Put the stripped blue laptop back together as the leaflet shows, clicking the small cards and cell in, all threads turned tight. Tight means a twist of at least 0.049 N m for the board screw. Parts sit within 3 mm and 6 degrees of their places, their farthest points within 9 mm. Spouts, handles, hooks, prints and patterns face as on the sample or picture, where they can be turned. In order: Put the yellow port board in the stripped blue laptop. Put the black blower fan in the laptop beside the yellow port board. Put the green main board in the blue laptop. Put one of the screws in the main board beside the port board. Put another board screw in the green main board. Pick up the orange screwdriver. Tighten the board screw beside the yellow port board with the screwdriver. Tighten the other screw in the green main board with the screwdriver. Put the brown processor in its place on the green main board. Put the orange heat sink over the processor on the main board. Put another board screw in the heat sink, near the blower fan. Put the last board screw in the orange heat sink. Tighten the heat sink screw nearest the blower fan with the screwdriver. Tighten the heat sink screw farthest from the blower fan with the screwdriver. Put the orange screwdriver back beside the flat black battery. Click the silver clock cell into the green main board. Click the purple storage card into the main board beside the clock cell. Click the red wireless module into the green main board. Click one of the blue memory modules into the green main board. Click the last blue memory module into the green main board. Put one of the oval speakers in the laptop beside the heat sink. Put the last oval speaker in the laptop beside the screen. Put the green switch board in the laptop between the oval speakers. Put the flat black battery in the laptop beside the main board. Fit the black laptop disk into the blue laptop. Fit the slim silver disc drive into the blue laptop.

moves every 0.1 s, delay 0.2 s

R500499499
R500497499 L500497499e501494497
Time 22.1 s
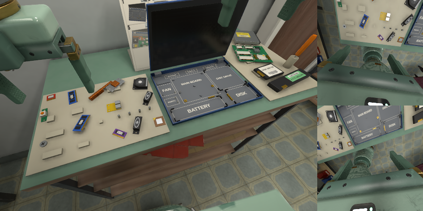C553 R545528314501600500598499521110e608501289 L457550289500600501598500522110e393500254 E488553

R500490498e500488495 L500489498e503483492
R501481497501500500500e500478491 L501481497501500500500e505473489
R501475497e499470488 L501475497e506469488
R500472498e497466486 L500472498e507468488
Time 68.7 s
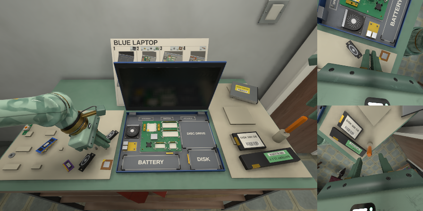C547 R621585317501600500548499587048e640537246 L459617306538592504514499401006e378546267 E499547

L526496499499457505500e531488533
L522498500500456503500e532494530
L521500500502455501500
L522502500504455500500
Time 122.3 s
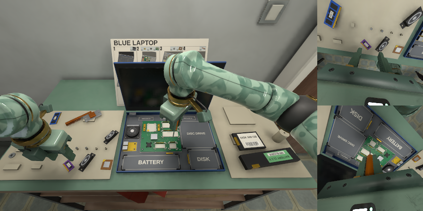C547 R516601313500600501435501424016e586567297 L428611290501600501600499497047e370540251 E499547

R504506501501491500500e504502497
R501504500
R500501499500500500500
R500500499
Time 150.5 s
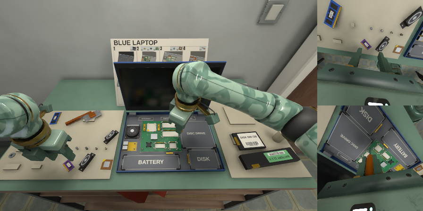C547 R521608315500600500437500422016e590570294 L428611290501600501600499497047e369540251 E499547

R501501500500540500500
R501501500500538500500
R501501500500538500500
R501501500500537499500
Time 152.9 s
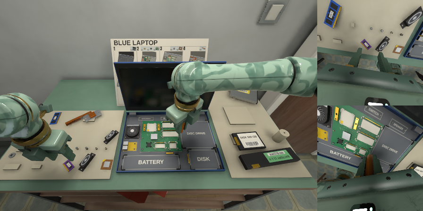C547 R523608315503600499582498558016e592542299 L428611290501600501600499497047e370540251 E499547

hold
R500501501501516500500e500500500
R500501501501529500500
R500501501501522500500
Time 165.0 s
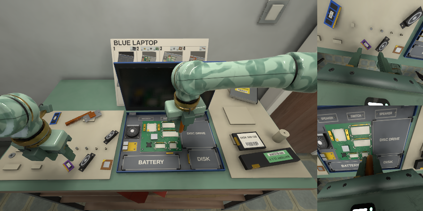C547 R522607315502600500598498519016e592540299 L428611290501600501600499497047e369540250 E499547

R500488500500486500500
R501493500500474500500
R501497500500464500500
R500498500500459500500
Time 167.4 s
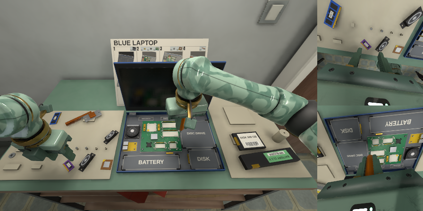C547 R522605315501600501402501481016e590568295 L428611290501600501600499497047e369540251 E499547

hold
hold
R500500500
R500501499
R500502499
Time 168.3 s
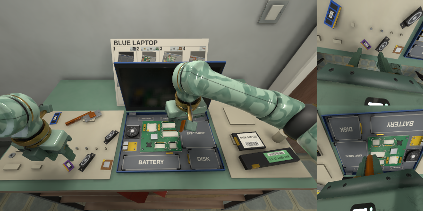C547 R522608315501600501402501479016e590569294 L428611290501600501600499497047e370540251 E499547

R500504499500526500500e501498501
R500504500499532500500e501496502
R500504500499533500500e502494502
R501504499500533500500e502493501
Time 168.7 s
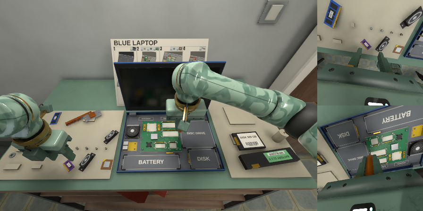C547 R522608315501600502400501504016e591569295 L428611290501600501600499497047e370540251 E499547

R501504499500534500500e503493501
R501503499500534500500e502493502
R501503499499533500500
R501503499499533499500
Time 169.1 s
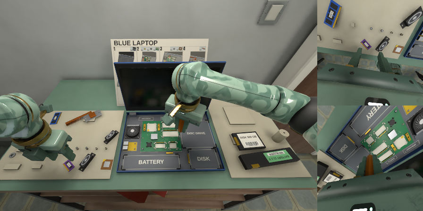C547 R522608315501600502414500551016e591565296 L428611291501600501600499497047e370540251 E499547

R501503499499531499500
R501503499500520499500
hold
hold
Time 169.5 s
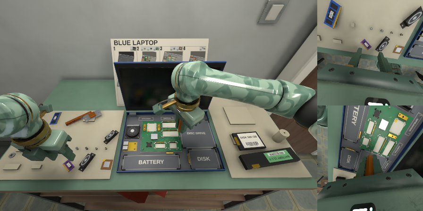C547 R522608315502600501445500583016e592560297 L428611290501600501600499497047e370540251 E499547

hold
R501503499499515500500
R501503499499529500500
R501503499499534500500e500494501
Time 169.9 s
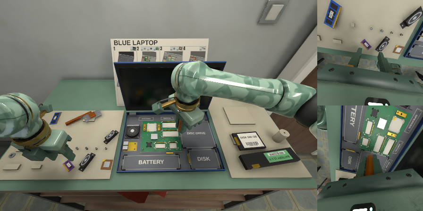C547 R522608315502600502450500587016e592560297 L428611290501600501600499497047e370540251 E499547

R501503499499535499500
R501503499499536499500
R501503499499533499500
R501503499499521500500
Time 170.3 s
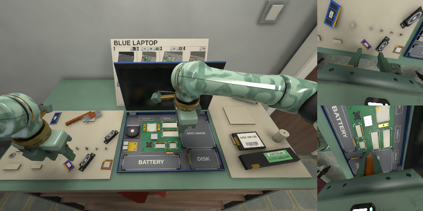C547 R522608315502600501498499600016e592556298 L428611290501600501600499497047e370540251 E499547

hold
hold
R501503499500514499500
R501502499500528499500
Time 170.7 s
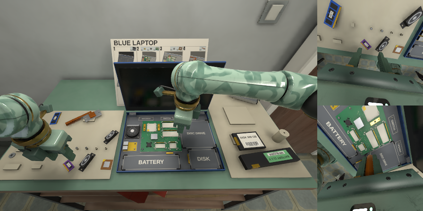C547 R522608315502600500523499597016e593553298 L428611290501600501600499497047e370540251 E499547

R501502499500534500500e500495501
R501502499499534500500
R501502499499534500500
R501502499500532500500
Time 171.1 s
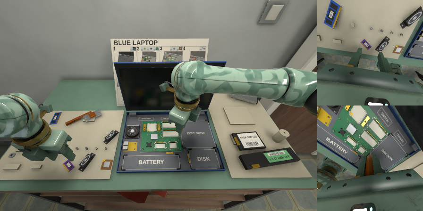C547 R522608315502600500558498581016e593551299 L428611290501600501600499497047e370540251 E499547

R501502499500520499500
hold
hold
R501502499
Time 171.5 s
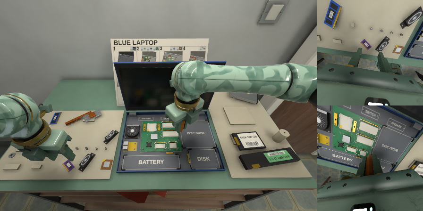C547 R522608315502600500583498555016e593548299 L428611290501600501600499497047e370540251 E499547

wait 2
R501502499499515500500
R501503499499529500500
R501503499499535500500e500495500
R501503499500535500500
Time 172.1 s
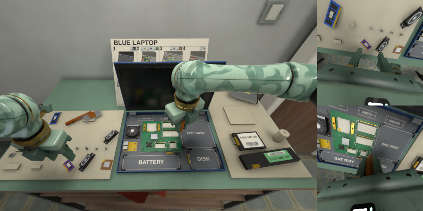C547 R522608315502600500591499542016e593547299 L428611290501600501600499497047e370540251 E499547

R501503499500535500500
R501503499499533499500
R501503499499521499500
hold
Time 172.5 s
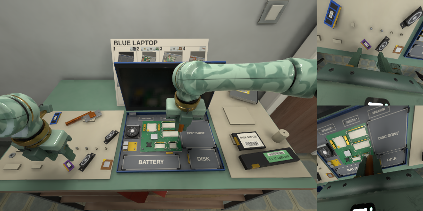C547 R522608316501600500600499493016e593544299 L428611290501600501600499497047e370540251 E499547

R501502499500502500500
hold
hold
R501502500500496499500
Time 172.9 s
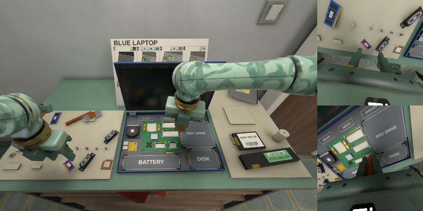C547 R522608315501600500598499480016e593542299 L428611290501600501600499497047e370540251 E499547

R501501500500493500500
R501498500500494500500
R501495500500492500500
R500495499500475499500
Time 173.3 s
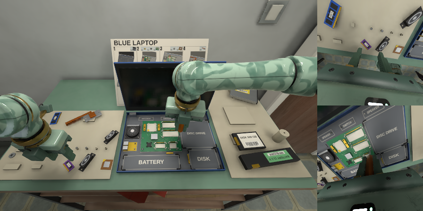C547 R522608315501600500599499486016e593542299 L428611290501600501600499497047e370540251 E499547

R500497499500457500500e499513500
R500499499500448500500
R501500500500445500500
R500500500500445500500
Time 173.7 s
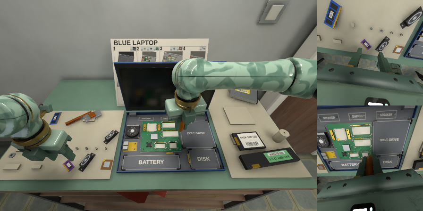C547 R522606315502600499595499531016e593544299 L428611290501600501600499497047e370540251 E499547

R500500499500446500500
R500500499500446500500e499517498
R500501500500449500500
R500504500501468500500
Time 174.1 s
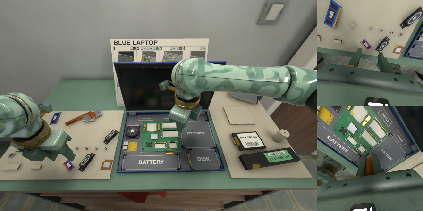C547 R522606315502600500542499591016e593550299 L428611290501600501600499497047e370540250 E499547

R500506500501491500500
R500504499500512500500
R500501500500525499500
R500501500500530500500
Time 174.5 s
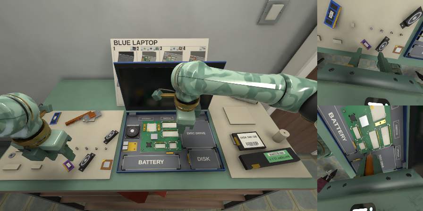C547 R522608315502600500508500600016e592556298 L428611290501600501600499497047e369540251 E499547

R500501500501532500500
R501501500501532500500e501495500
R501501500500531500500
R500501500500531500500
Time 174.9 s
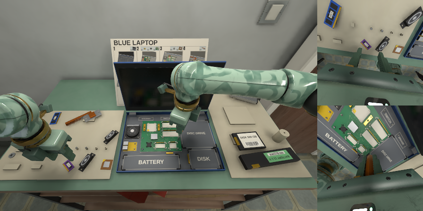C547 R522608315503600500546499589016e592552299 L428611290501600501600499497047e369540251 E499547

R500501500500529500500
R500501500500519500500
hold
hold
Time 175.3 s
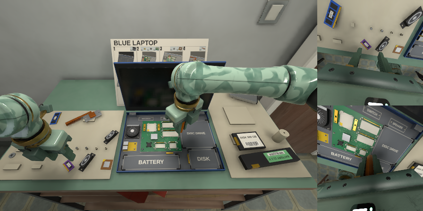C547 R522609315502600499582499557016e593549299 L428611290501600501600499497047e370540251 E499547

R500501500501515500500
R500501500501528500500
R500501501500521500500
R501501501500508500500
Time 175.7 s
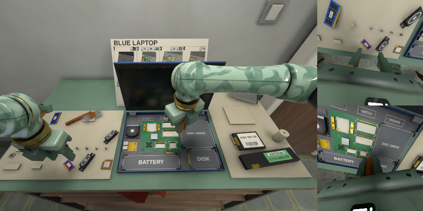C547 R522609315502600500591498542016e593548299 L428611290501600501600499497047e369540251 E499547

hold
hold
R500500500
hold
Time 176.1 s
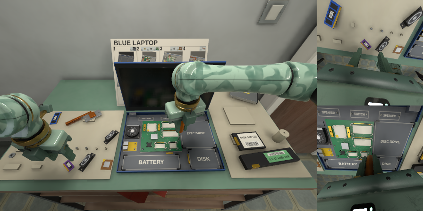C547 R522609315502600499596499529016e593546299 L428611290501600501600499497047e370540251 E499547

hold
R500500500500496500500
R500499500500493500500
R500496500501493500500
R500493500501491500500
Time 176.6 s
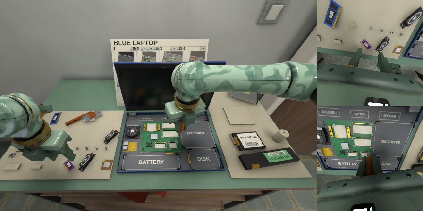C547 R522609315502600499595498531016e593546299 L428611290501600501600499497047e370540251 E499547

R500492500500475500500e501506499
R500494500500456500500
R500497499500447500500
R500498499500446500500
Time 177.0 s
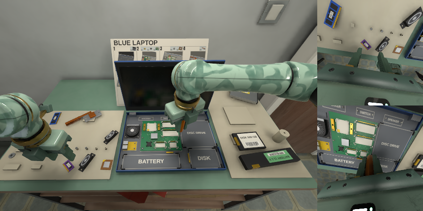C547 R522607315502600499586498551016e593548299 L428611290501600501600499497047e370540250 E499547

R500498499500446500500
R501498499500445500500e499516498
R501498500501445500500
R500500500501449500500
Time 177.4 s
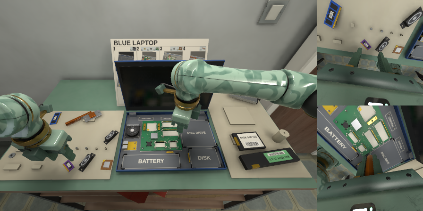C547 R522607315502600500524500597016e592554298 L428611290501600501600499497047e370540250 E499547

R500502500500468499500
R500504499500490500500
R500502499501511500500
R500502499500526500500e500497501
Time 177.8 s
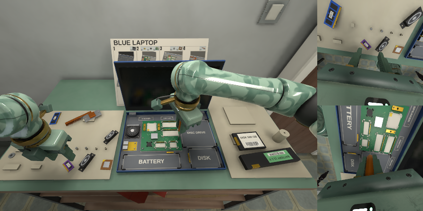C547 R522608315503600500457501590016e592560297 L428611290501600501600499497047e369540250 E499547

R500501500500531500500
R500500500500532500500
R500499499500532500500
R500499499500532500500
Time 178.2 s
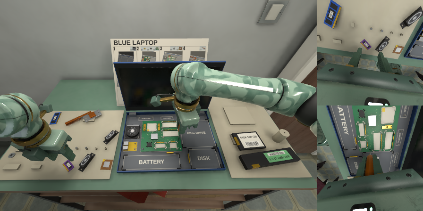C547 R522609315503600500485500599016e592558297 L428611290501600501600499497047e369540250 E499547

R500499499500533500500
R500499500500533500500e502495500
R500499499500532500500
R500499499500532500500
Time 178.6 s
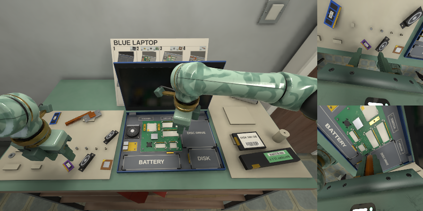C547 R522609315503600500533499594016e592554298 L428611290501600501600499497047e369540250 E499547

R500499499499533500500
R500499499499531500500
R500499499500519500500
hold
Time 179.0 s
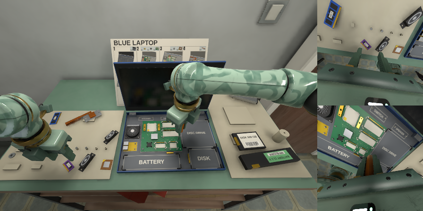C547 R522609315503600500573498568016e592551299 L428611290501600501600499497047e369540251 E499547

hold
R500500499499516501500
R500500499499528501500
R500500499499521500500
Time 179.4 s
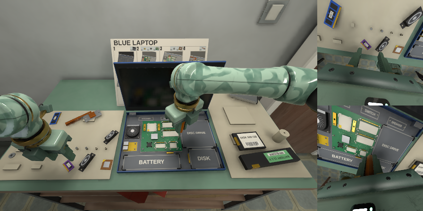C547 R522609315503600500583498556016e592549299 L428611290501600501600499497047e369540250 E499547

hold
hold
R501499499500495500500
R501498500500491500500
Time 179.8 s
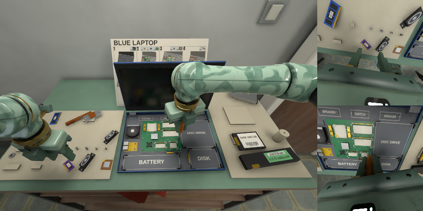C547 R522609315502600500595498531016e592547299 L428611290501600501600499497047e370540250 E499547

R501495500499492500500
R500493500499492500500
R500494500500477500500e501507499
R500497499501459500500
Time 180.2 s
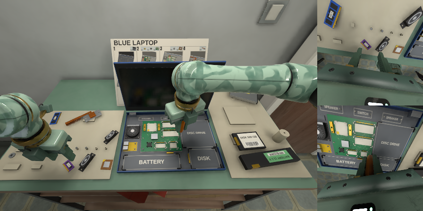C547 R523608315502600499592498540016e593547299 L428611290501600501600499497047e370540251 E499547

R500500499500450500500
R499500499500447500500
R499500499500446500500
R500500499500445500500e498517498
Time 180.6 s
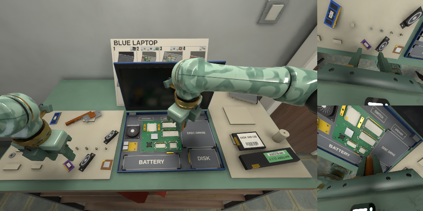C547 R522607315502600499559499581016e593551298 L428611290501600501600499497047e369540251 E499547

R500500500501446500500
R500501500501449500500
R500504500500468500500
R500506499500491500500
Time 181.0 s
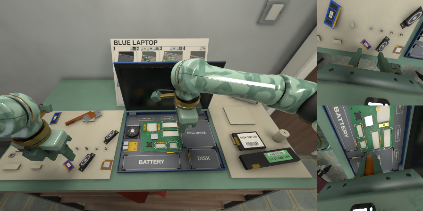C547 R522607315502600500482500598016e592558297 L428611290501600501600499497047e369540250 E499547

R500504499500512500500
R500501499500526500500e500496501
R500500500500531500500
R500499500500532500500
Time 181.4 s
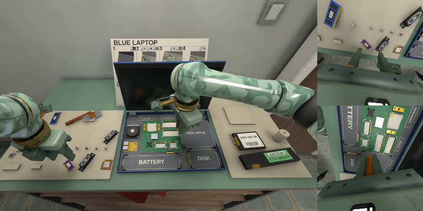C547 R522608315503600501462500592016e592560297 L428611290501600501600499497047e369540250 E499547

R500499500500533500500
R500499499500533500500
R500499499500532500500
R501499500500532500500e500493501
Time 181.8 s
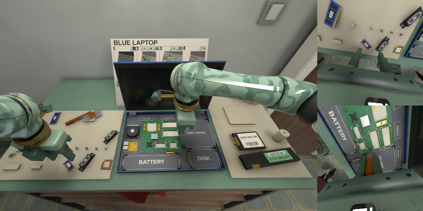C547 R522609315503600500508500600016e592557298 L428611290501600501600499497047e369540250 E499547

R501499500500533500500
R501499500500533500500
R501499500500532500500
R501499500500530500500
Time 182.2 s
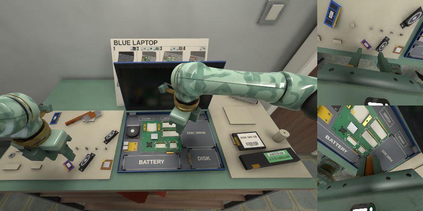C547 R522609315502600500554499584016e593553298 L428611290501600501600499497047e370540250 E499547

R500499500500519500500
R500499500500508500507
hold
hold
